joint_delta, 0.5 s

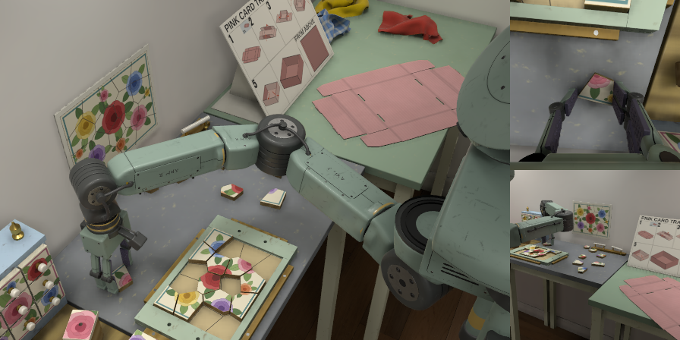R joints 25 97 -86 83 -84 95 -126, 783 165 24, 0 0 -100, -8 100 0, 59. Torso joints 569. Base. Camera 176 680 976, 36 -65 -67, -88 -48 -1

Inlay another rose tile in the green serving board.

R518525523518525523532494 B500500500
